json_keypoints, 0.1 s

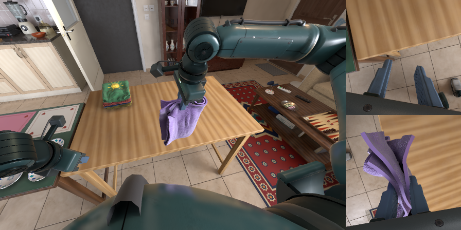R 416 -133 1123, 28 5 -96, 96 2 28, 18. L 377 227 1004, 43 1 -90, -44 -87 -22, 36. Base. Head -15 45. Camera 108 -21 1395, 68 -18 -71, -26 -97 0
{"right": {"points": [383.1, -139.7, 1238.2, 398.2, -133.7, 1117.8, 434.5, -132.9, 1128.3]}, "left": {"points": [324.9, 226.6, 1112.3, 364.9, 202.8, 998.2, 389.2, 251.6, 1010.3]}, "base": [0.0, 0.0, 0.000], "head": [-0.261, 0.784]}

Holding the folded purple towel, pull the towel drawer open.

{"right": {"points": [383.0, -139.6, 1238.4, 402.2, -133.6, 1119.2, 430.3, -132.9, 1127.4]}, "left": {"points": [324.8, 226.3, 1112.5, 364.8, 202.5, 998.4, 389.1, 251.3, 1010.4]}, "base": [0.1, -0.3, 0.000]}
